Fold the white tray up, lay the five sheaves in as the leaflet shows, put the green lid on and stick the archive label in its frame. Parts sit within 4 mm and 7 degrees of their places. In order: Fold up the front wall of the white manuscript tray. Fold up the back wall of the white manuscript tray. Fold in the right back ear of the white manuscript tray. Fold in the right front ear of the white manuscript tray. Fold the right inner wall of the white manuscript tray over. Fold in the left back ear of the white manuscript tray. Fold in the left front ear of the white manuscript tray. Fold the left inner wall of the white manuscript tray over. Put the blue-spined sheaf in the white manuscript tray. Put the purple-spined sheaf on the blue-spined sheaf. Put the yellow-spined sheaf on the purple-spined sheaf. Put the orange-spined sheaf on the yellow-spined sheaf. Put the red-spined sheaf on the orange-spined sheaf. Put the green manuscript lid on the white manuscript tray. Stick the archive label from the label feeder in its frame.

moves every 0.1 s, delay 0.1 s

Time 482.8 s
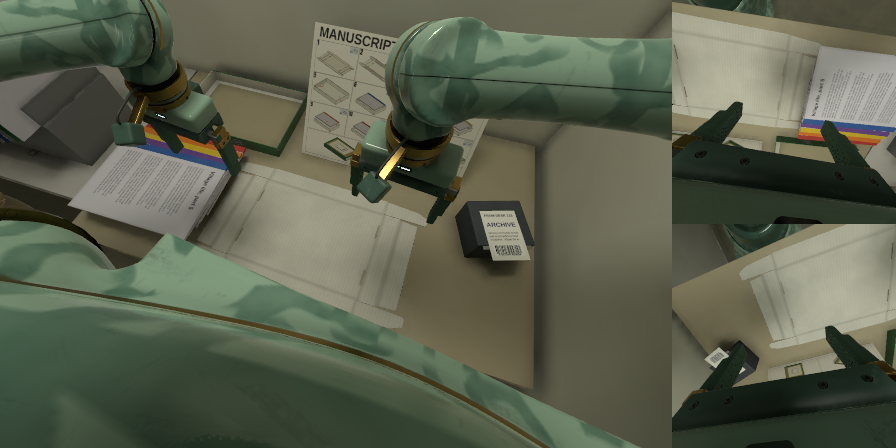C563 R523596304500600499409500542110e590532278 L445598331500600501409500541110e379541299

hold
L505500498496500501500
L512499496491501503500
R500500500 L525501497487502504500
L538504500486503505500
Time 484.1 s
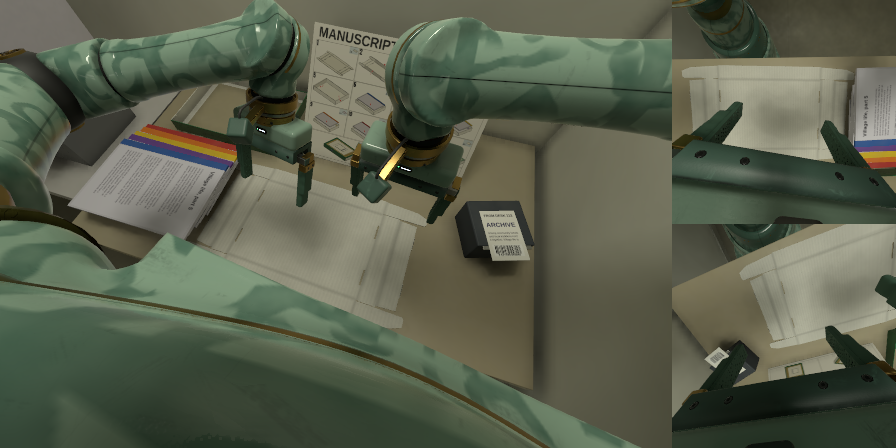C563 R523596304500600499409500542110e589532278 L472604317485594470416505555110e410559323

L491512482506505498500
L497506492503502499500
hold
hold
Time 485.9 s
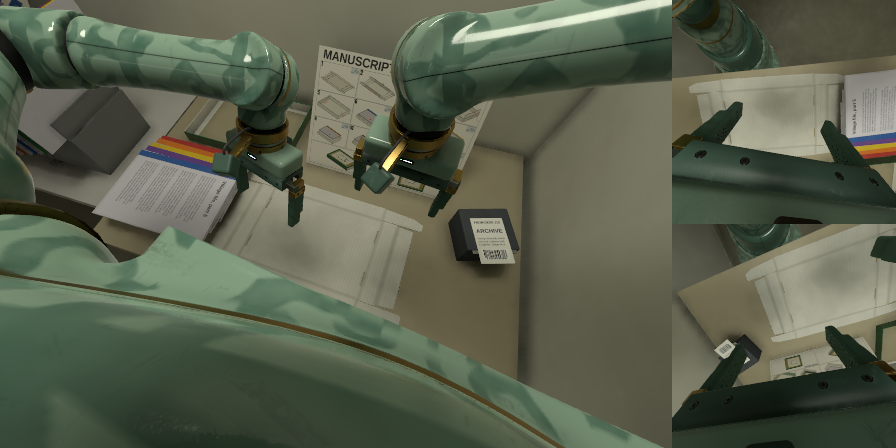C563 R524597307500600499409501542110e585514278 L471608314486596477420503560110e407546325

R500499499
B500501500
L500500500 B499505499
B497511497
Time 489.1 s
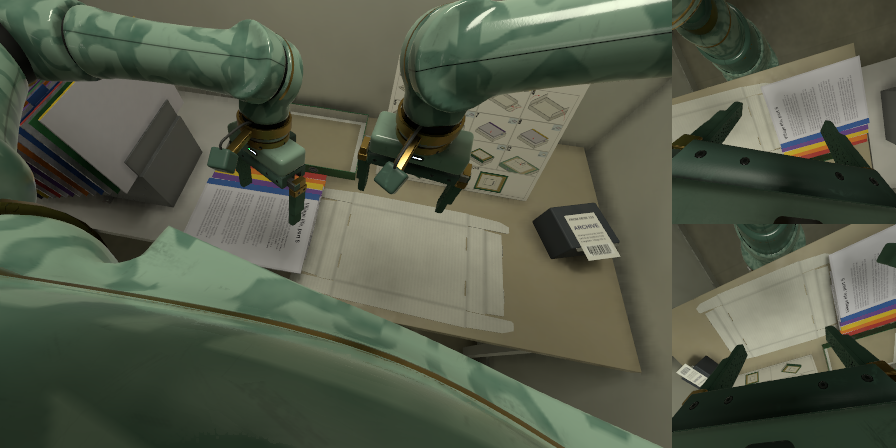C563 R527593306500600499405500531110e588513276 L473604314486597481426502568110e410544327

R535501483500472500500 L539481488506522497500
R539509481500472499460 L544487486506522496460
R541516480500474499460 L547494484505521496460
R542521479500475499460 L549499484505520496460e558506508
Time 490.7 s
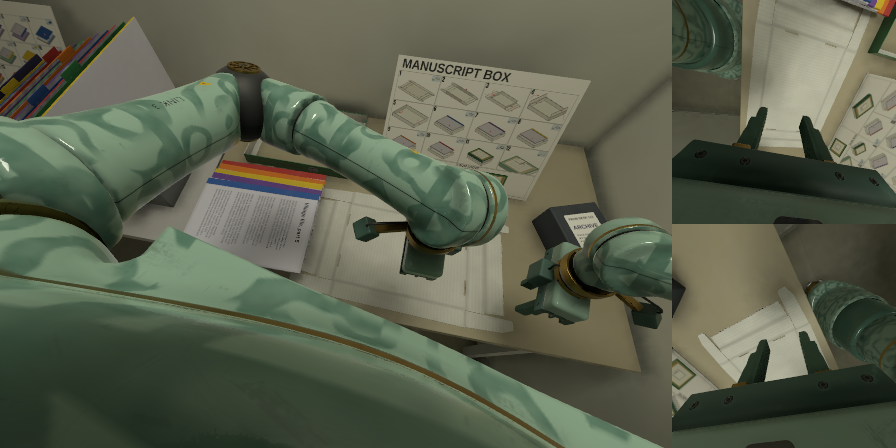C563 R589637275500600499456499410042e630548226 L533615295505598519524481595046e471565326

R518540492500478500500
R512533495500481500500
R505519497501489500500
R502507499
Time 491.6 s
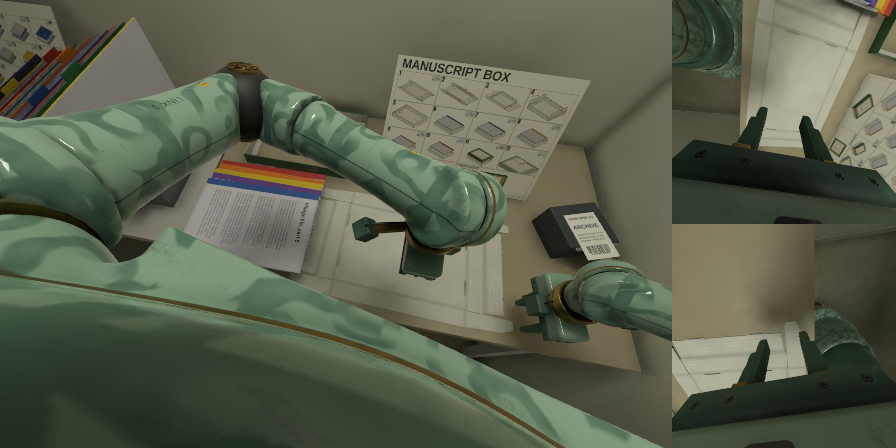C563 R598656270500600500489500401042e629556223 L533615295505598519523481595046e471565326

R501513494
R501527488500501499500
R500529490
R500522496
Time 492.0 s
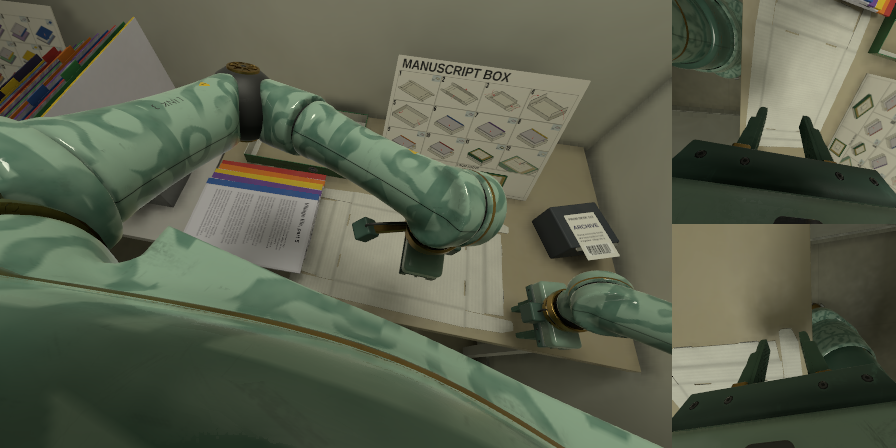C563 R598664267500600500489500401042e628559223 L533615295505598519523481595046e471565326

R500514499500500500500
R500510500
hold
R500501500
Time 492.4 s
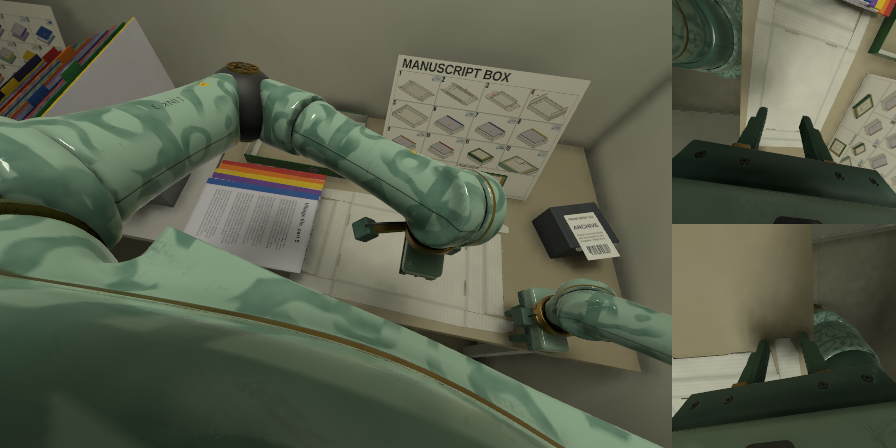C563 R598670267500600500489500401042e626563224 L533615295505598519523481595046e471565326

hold
hold
R500501499
R500503499
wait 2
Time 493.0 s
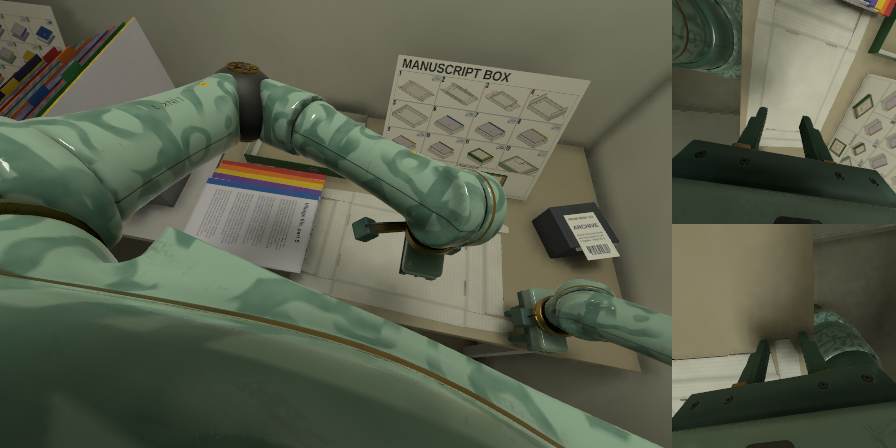C563 R598670267500600500489500401042e626564224 L533615295505598519523481595046e471565326

hold
R499502500500497500500
R498501500500495500476
R499501500500496500500
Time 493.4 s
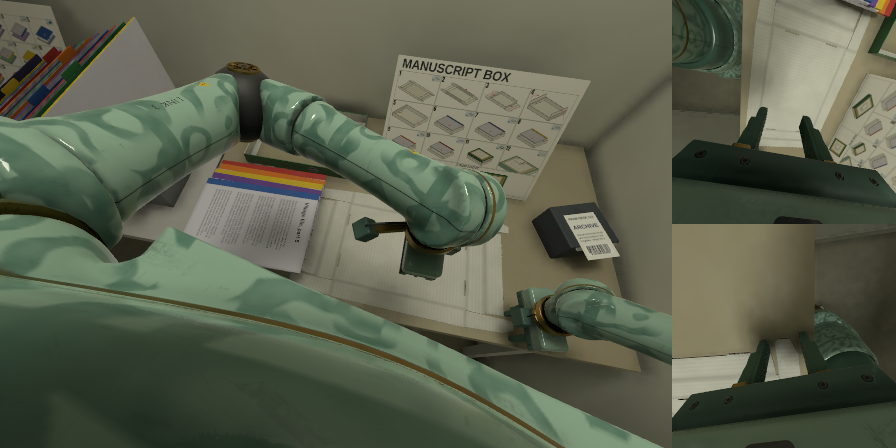C563 R598670267500600499491499400040e626563225 L533615295505598519523481595046e471565326

hold
hold
hold
R500497500499500500490
R500494500498500501500
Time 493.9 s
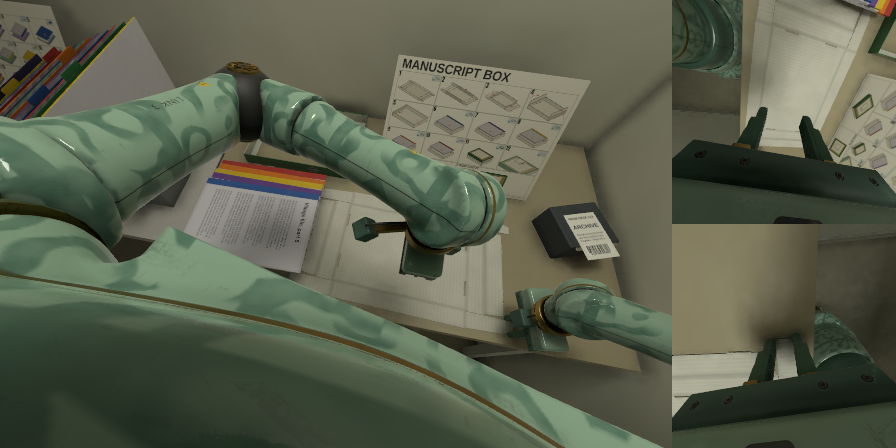C563 R598670267500600499494499400025e626563225 L533615295505598519523481595046e471565326

R506493498497500501500
R512493496
R517492494497500501500e505489496
R519491493497500501500
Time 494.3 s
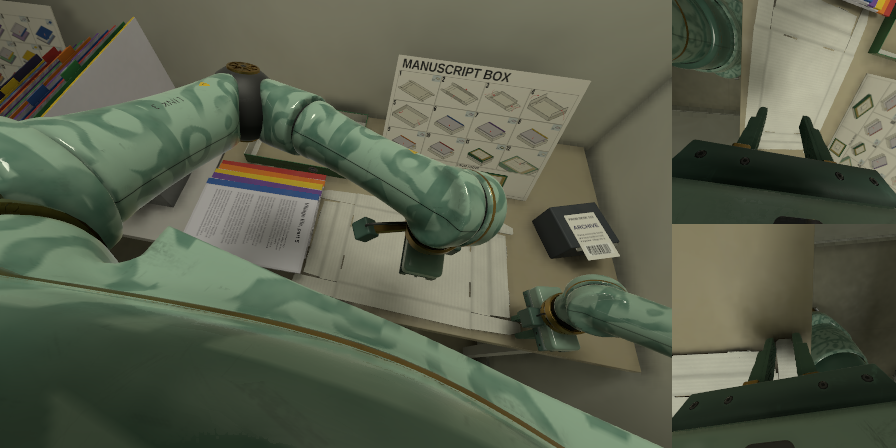C563 R601667266499600496494496400024e627561224 L533615295505598519523481595046e471565326

R519490493496500501500
R518488494495500501500
R514484497493501501500
R509478500491501502500
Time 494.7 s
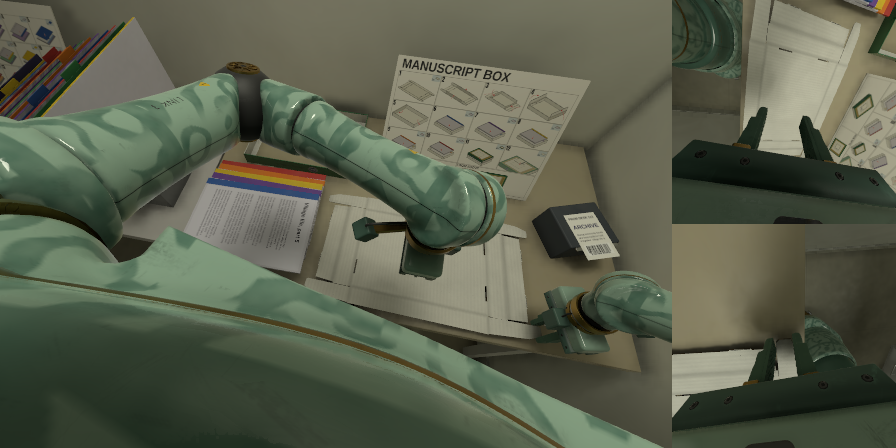C563 R609663263497599489494489401024e629557222 L533615295505598519523481595046e471565326

R505467505486500503500
R503457510481500505500
R502454515480500505500
R503457517481500505500
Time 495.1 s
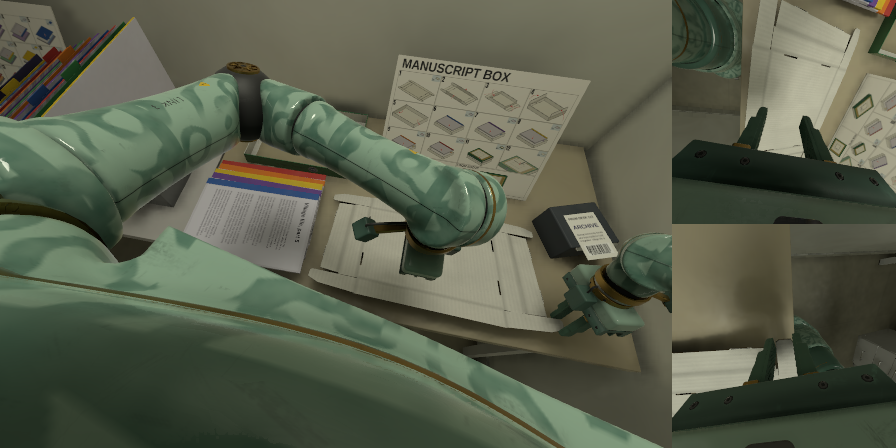C563 R611648266492595469495468405024e630551227 L533615295505598519523481595046e471565326

R504460518481500504500
R504463519482500504500
R503471518486500503500
R502480514490500502504
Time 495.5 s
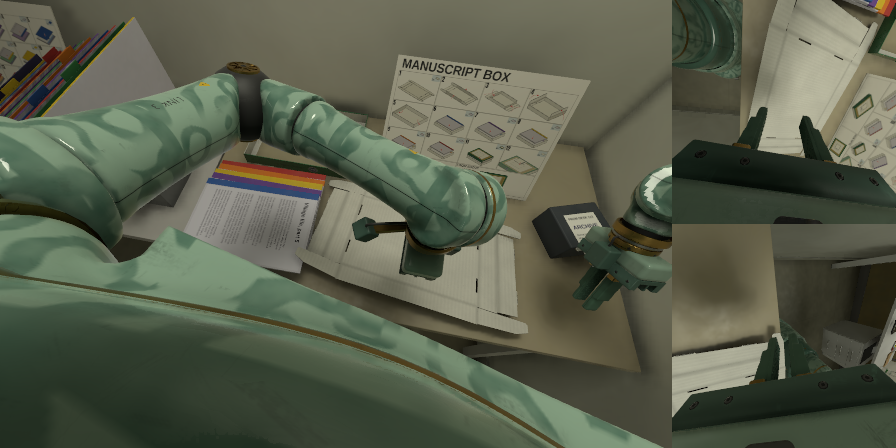C563 R613632274486583446498445416015e625546241 L533615295505598519523481595046e471565326

hold
R500497501
hold
R500498499503500499500 L502501505
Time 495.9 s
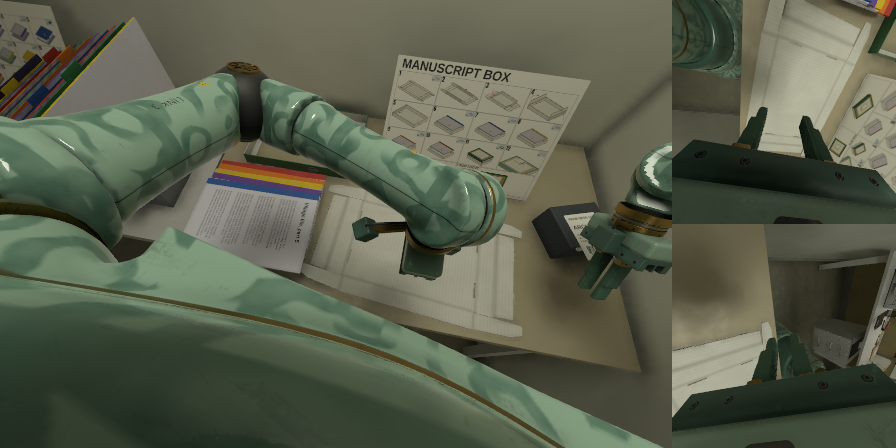C563 R614628276485579441499440420019e622545248 L533615295505598519523481595046e471565326

R500495497509501498500 L509506518
R499497493515501496500 L516515530499500500500
R497508488519501495500 L519529534497501500500
R496521485520501494500 L519541533495502501500
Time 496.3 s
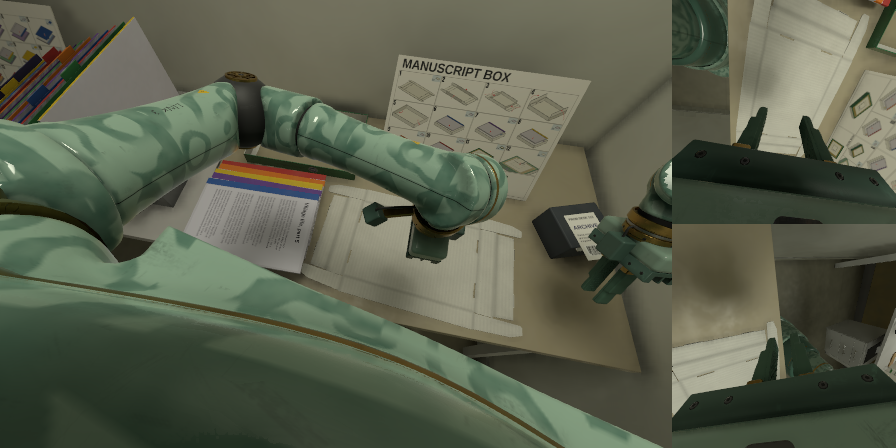C563 R614628274488588454496453412019e627542240 L537620303504598517523482596046e470568325

R496532484520502495500 L517550530494503501500
R497538486519501496524 L514553524494503501540
R498541487518501496500 L510557519494503501540
R498541489517501496500 L508555513494503500540
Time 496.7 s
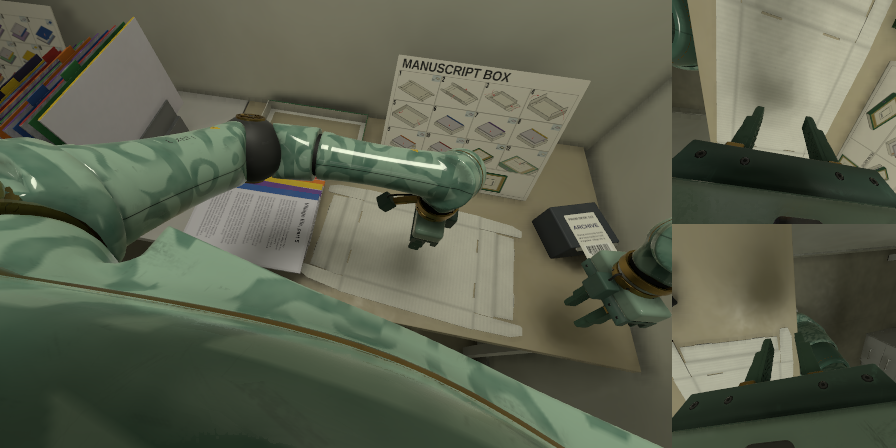C563 R612642268495598481492480402042e631546223 L544641315501600508527492596070e471578318

R498537493515501496500 L504550507495502500526
R499528497511501497500 L502542503496502500500
R500514498506500498500 L501534501
L500526500
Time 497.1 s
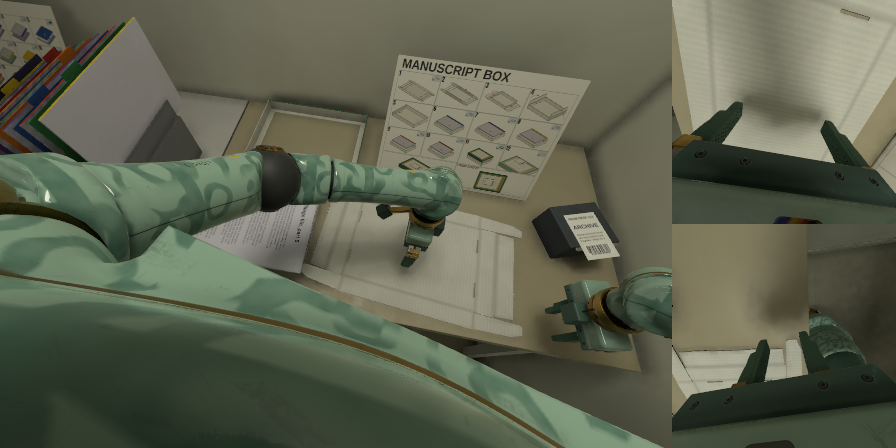C563 R611655266499600499490499401043e631553215 L545661318499600500530500595110e476585310

L500519499
L500512500
hold
L500501500
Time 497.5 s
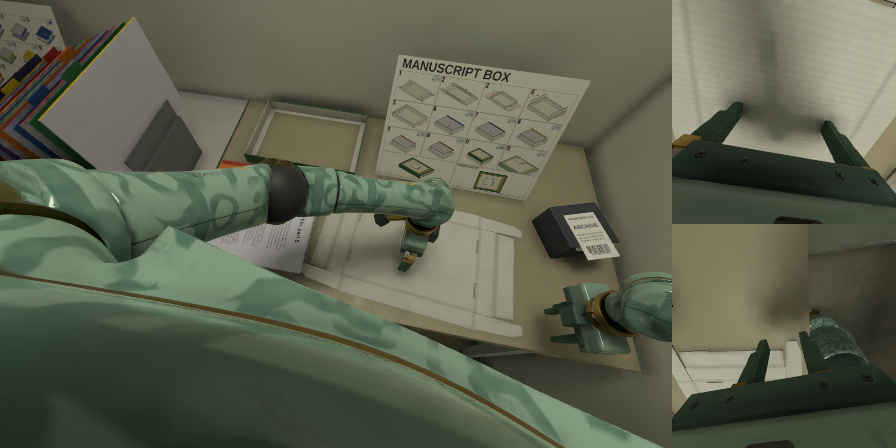C563 R611656265500600500490500400043e631553214 L545669318500600500531500595110e479587306

hold
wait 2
L500500499
L503500496500499500500
L507500493500497500500
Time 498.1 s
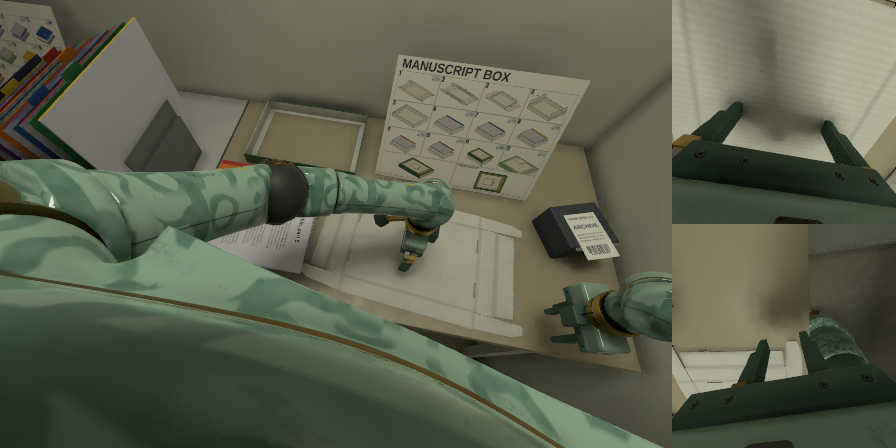C563 R611656265500600500490500400043e631553214 L545669318500600501530499595110e479587306

L509500491500496500500
L509500491500497500500
L508500492500497500500
L507500493500497500500
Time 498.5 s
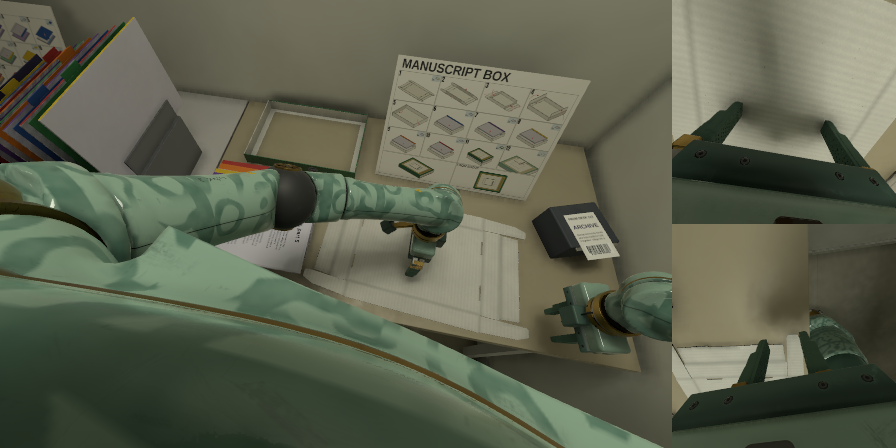C563 R611656266500600500490500400043e631553214 L549669315500600501526499597110e482587303

L505500495
L502498497
L500489500
L499477501
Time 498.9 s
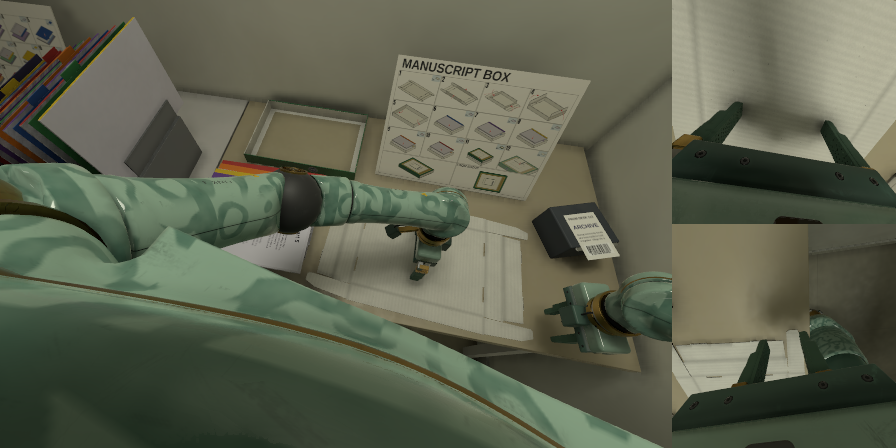C563 R611656266500600500490500400043e631553214 L550668313500600501523499597110e484587302

L498466498502500499500
L495459496504500499500
L491450492505500499500
L488444489506500499500e484485523
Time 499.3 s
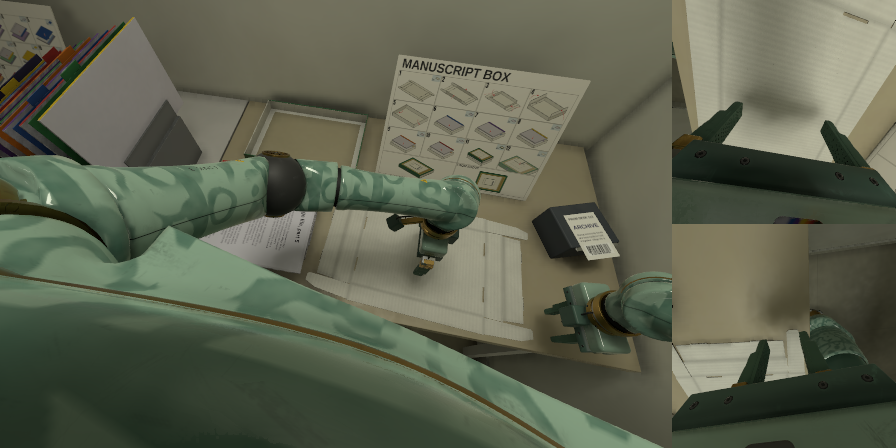C563 R611656265500600500490500400043e631553214 L550653312502600505524495597110e478585308

L485442485506500499500
L483443482507500500460
L480446479507500500460
L477450476506500500460
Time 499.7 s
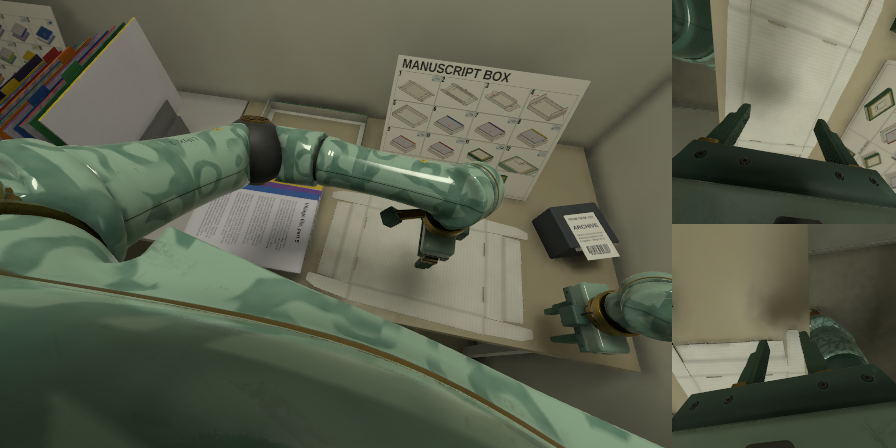C563 R611656265500600500490500400043e631553214 L543629305504599515523484596074e472578317

L475463474503500500476
L476477476
L484489485
hold
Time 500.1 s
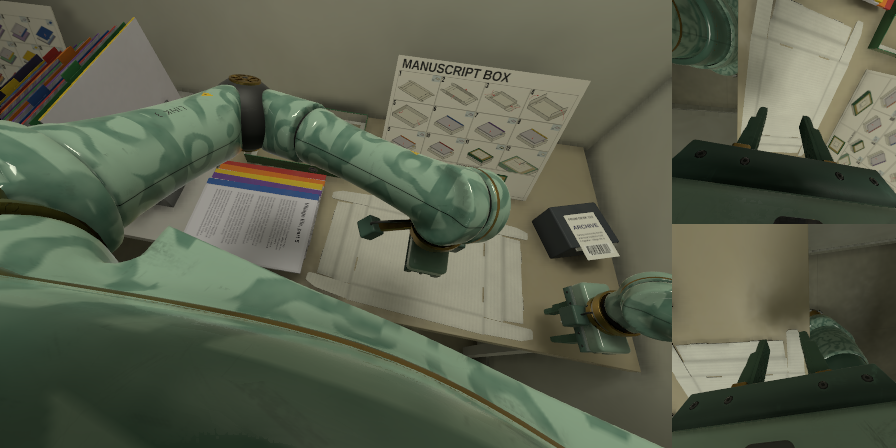C563 R611656266500600500490500400043e631553215 L534615295506598520523480595046e471568324

L499500499
hold
R499499500 L499499499
R496495497500501500500 L496496498500501501500
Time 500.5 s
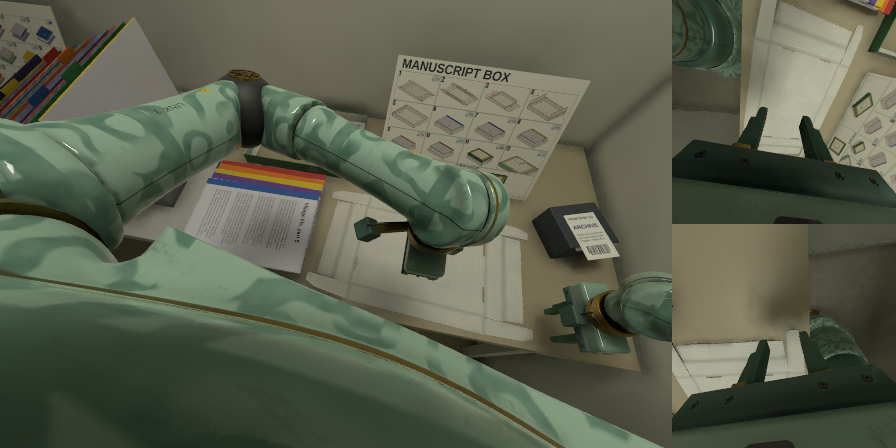C563 R611656265500600500490500400043e631553214 L533615295505598519523480595046e471567325

R492493494500502500500 L493495497500502501500
R491501492500502500500 L493501498500502500500
R492511492500502500500 L495509498e493512497
R495510495500502500500 L497508499500501500500
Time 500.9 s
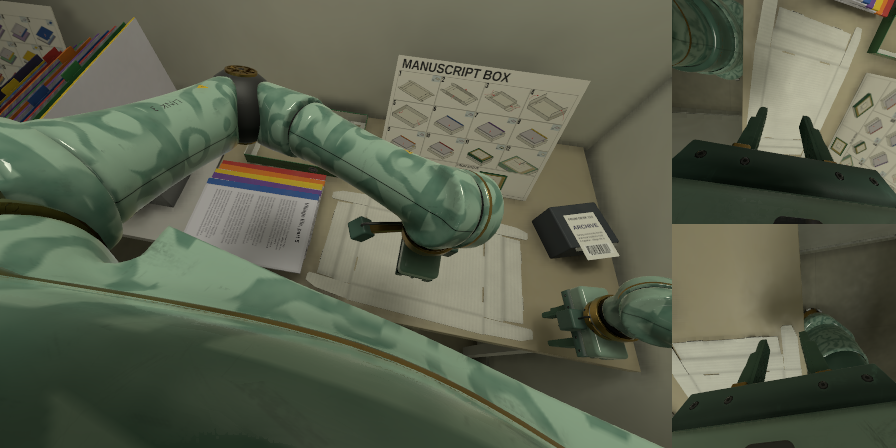C563 R608656263500600500488500401043e631553213 L531615294505598519525480595046e470566326

Re500499502 L499503499
hold
hold
L500500500
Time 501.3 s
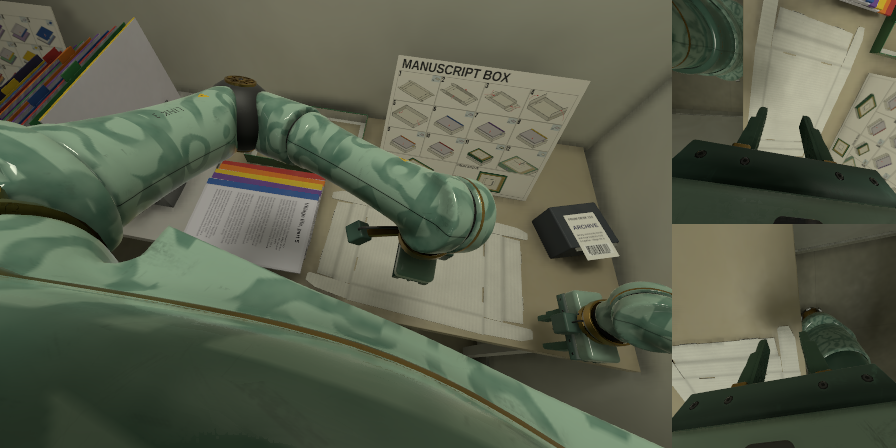C563 R608657262500600500487500401043e631554214 L531617293505598519526480595046e469569325

hold
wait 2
R500513499
R500526500
R500526500
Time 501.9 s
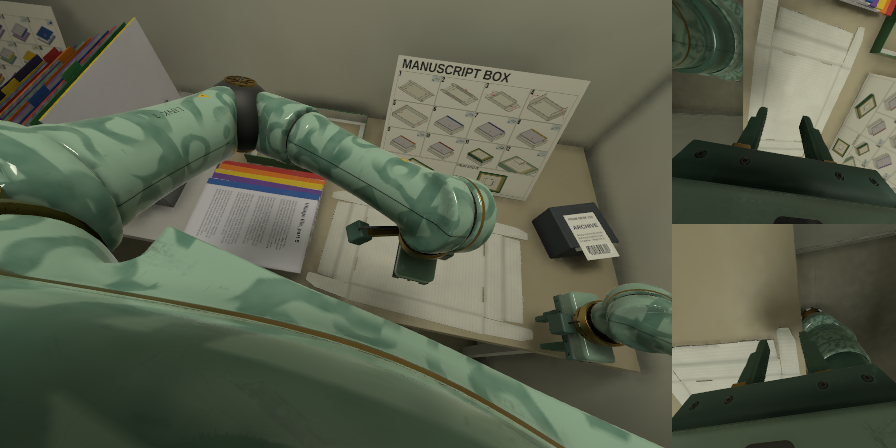C563 R608661262500600500487500401043e631555215 L531617294505598519526480595046e469569325

R500518500
R500512499
R500508500
R500505500
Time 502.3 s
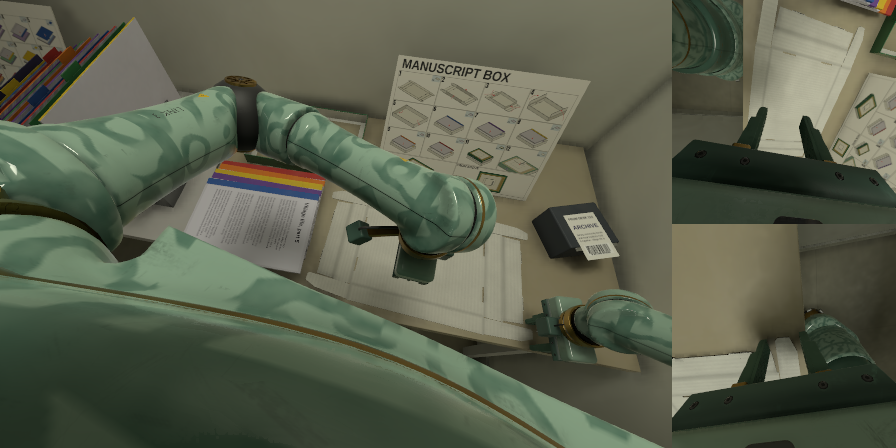C563 R608669262500600500487500401043e629560218 L531617294505598519526480595046e469569325

hold
hold
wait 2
R500501500
R500502500
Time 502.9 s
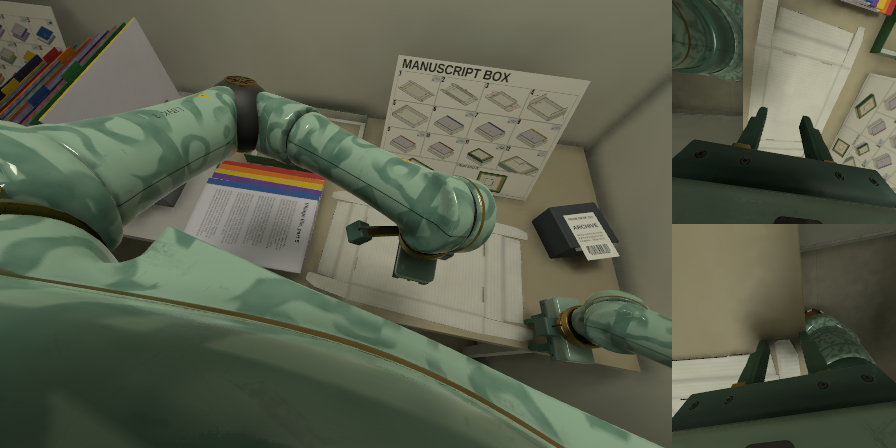C563 R608670262500600500487500401043e628561219 L531617294505598519526480595046e469569325

hold
hold
R499501500501497500500
R499501500501494500476
hold
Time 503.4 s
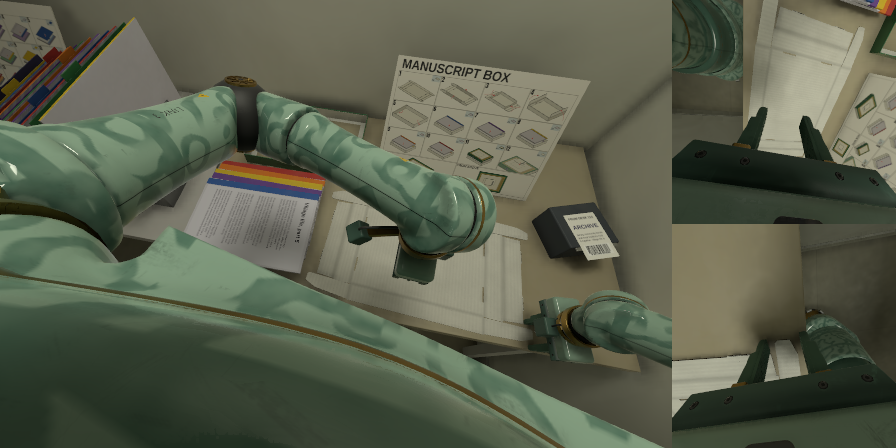C563 R608670262500600500488500401043e628561219 L531617294505598519526480595046e469569325

hold
hold
hold
R500501502
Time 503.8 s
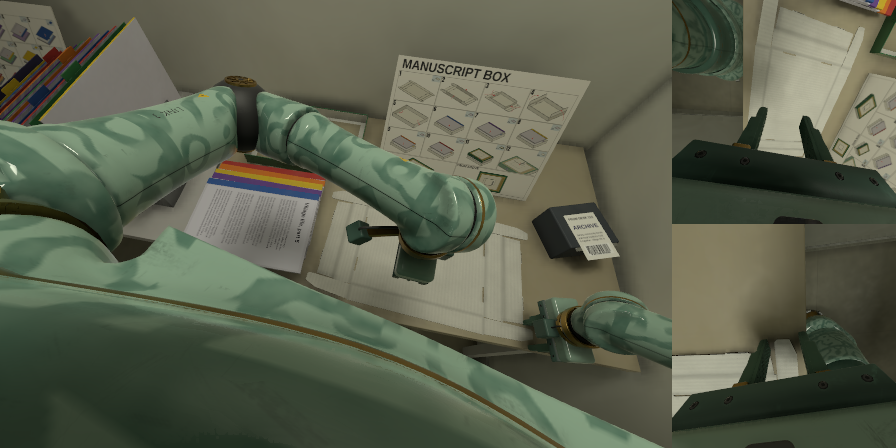C563 R607670262500600500492500400025e628561219 L531617294505598519526480595046e469569325

hold
R499498500498500500500
R499493500497500501490
R500487500495500502500
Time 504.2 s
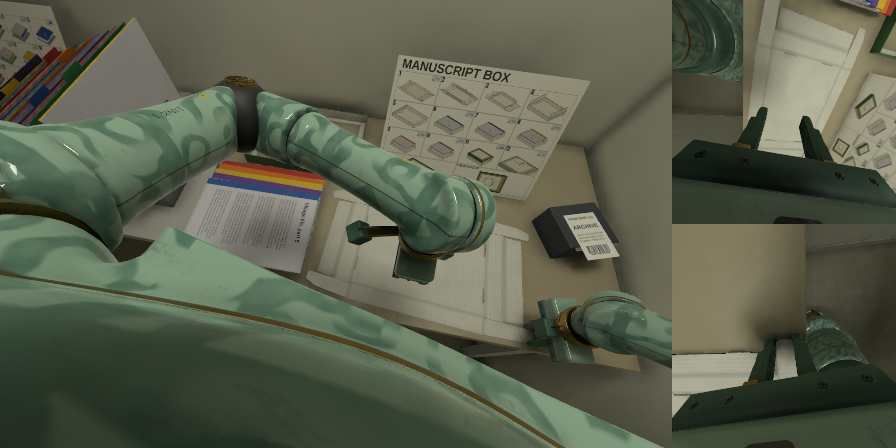C563 R607670262500600499492499400024e628561219 L531617294505598519526480595046e469569325

R500481500492500502500
R500474502489500503500
R500469504487500504500
R502463507485500504500
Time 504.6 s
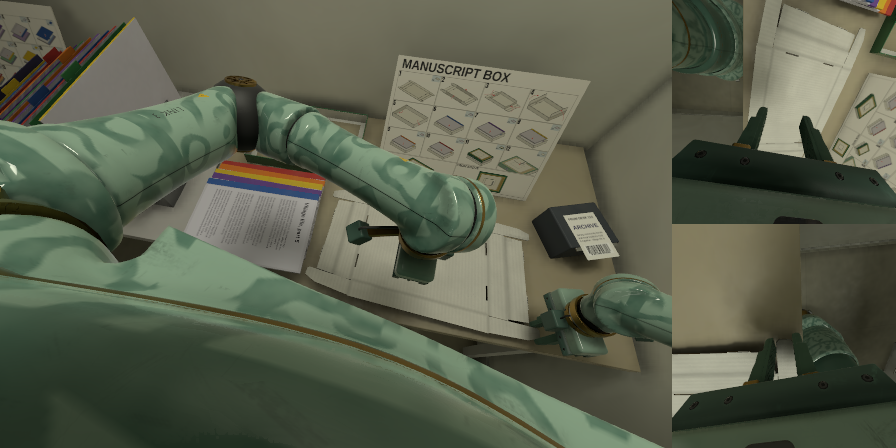C563 R607662263497599489492489401024e629557221 L531617294505598519526480595046e469569325

R503458510482500505500e499480526
R503457513481500505500
R503458516481500505500
R504460518481500505500
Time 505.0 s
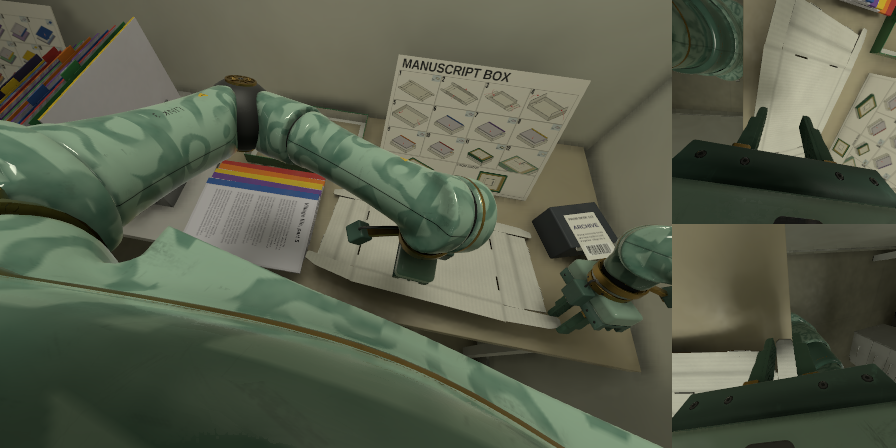C563 R609645267490594466494465406024e629549230 L531616293505598519526480595046e469569325

R505463519482500505500
R504471517486500504500
R502480513490500502500
R501489507
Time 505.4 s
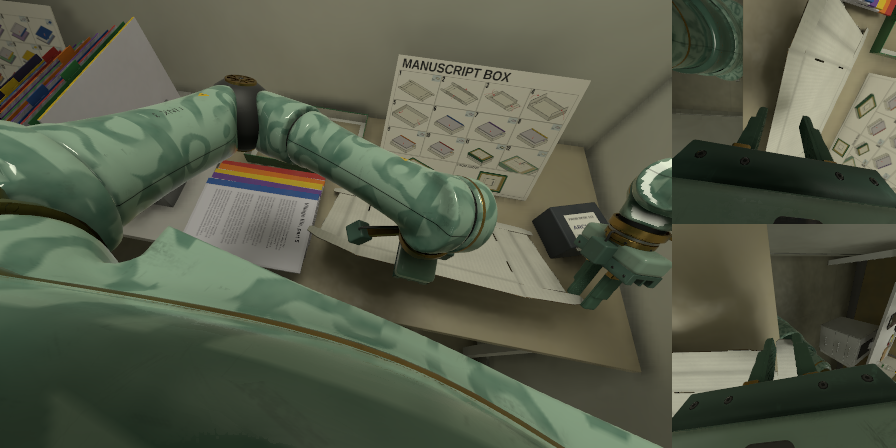C563 R611631274484582445497444417024e624545244 L531616293505598519526480595046e469569325

R500496502498500500500
hold
R500500499
hold
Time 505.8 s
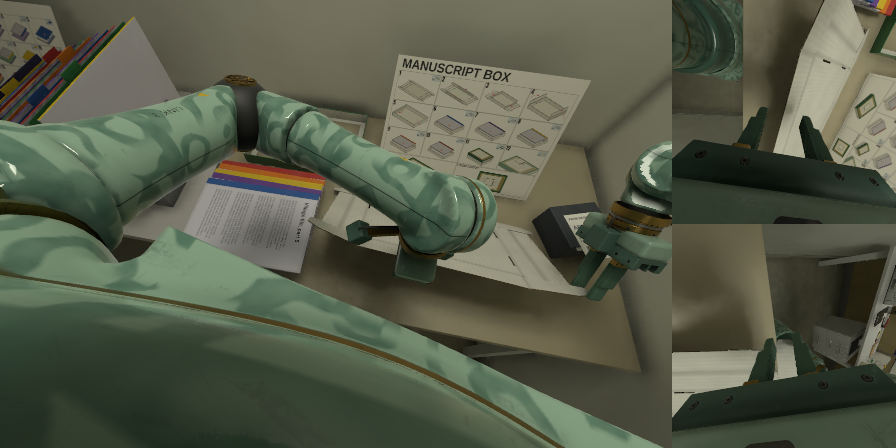C563 R611628276483579441498440420024e622545248 L531616293505598519526480595046e469569325

hold
hold
R500500499
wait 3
L502506505506500498500
L504512509512501496500
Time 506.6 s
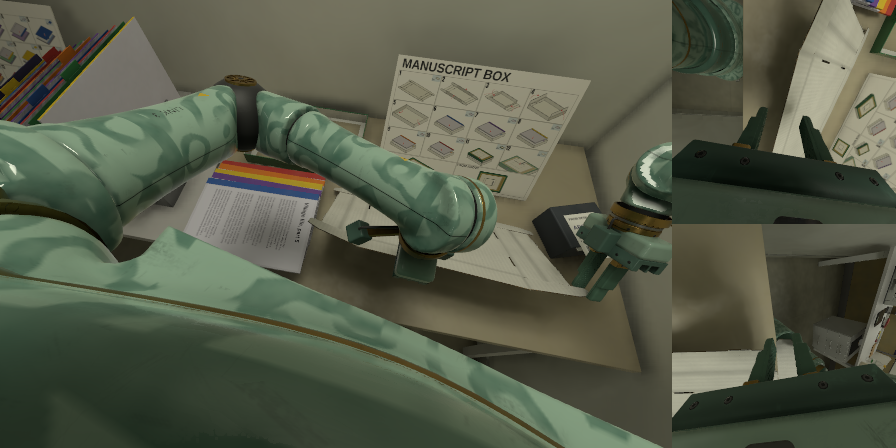C563 R611628276483579441498440420024e622545248 L531616294505598520526480594046e469569325

L504517509511501497500
L503519508507500498500
L503521508
L502521508
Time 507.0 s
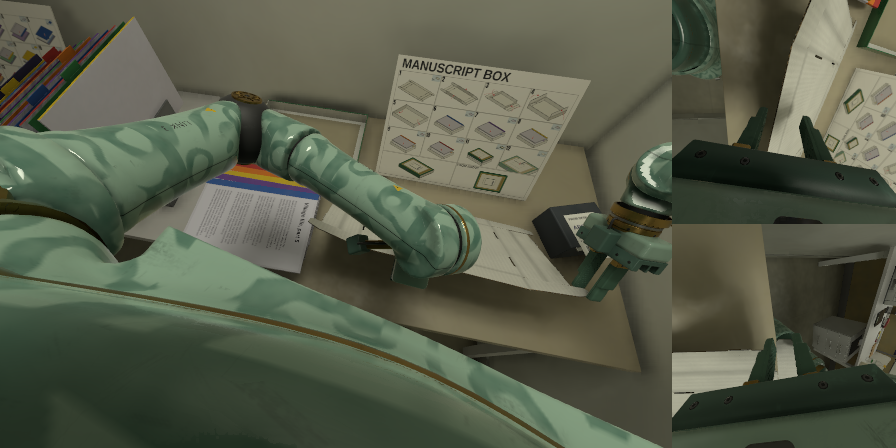C563 R611628276483579441498440420024e622545248 L532624298509594533525466591046e469573322

L501513505
L500504501
R500499499
hold
L499500500500500500484
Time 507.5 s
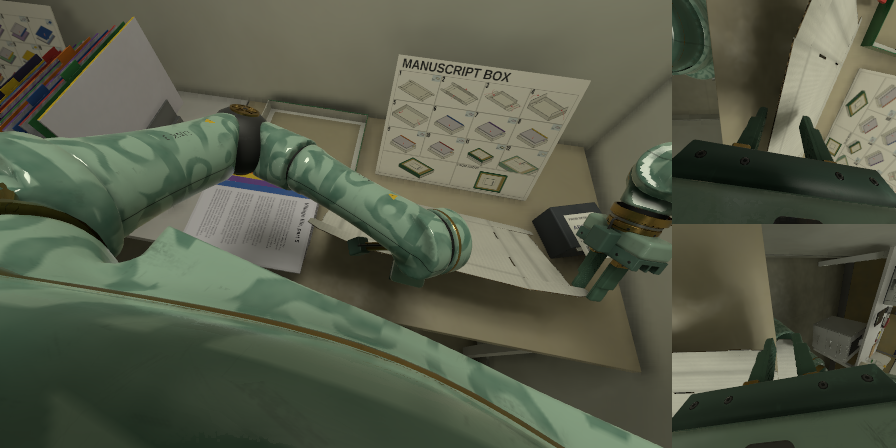C563 R611628276483579441498440420024e622545248 L533629300509594533525466591046e467577321

hold
hold
L500499499
R499500500500500500520 L500499499500500500470
